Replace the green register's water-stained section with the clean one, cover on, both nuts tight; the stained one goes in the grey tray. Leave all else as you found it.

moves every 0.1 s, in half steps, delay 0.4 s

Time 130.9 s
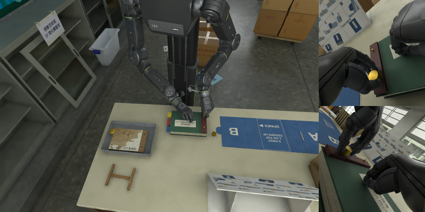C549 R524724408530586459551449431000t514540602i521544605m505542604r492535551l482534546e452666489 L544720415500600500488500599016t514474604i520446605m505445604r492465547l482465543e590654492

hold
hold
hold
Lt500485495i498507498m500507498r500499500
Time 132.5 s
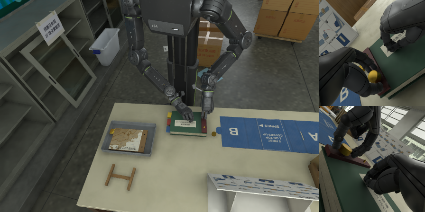C549 R524724408530586459551449431000t514540602i521544605m505542604r492535551l482534546e452666489 L543720415500600500513500599034t513483604i520437605m505437605r492467550l481465545e598650486

L510502465r499499503l500500501
L517502468l500500501
L519502467t499497500r500500501
L512500463t498493500
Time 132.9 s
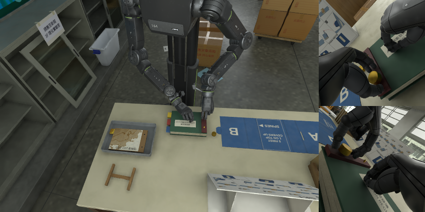C549 R524724408530586459551449431000t514540602i521544605m505542604r492535551l482534546e452666489 L543721413500600500513500599035t513484604i520437605m505437605r492466554l482467549e598650484

L497500461t499491500
L483500465t501489500
L470500478t504489500
L464500492t505493500
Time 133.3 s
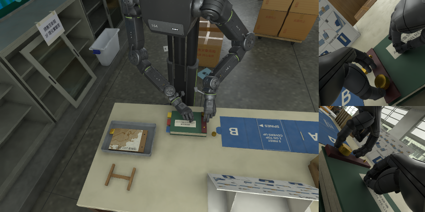C549 R524724408530586459551449431000t514540602i521544605m505542604r492535551l482534546e452666489 L546721409500600500513500599043t512492604i520437605m505437605r491466555l482467550e600650481

L465500509t506497500
L473500523500500500500t505501500
L486500529t503503500
L502502533t501505500
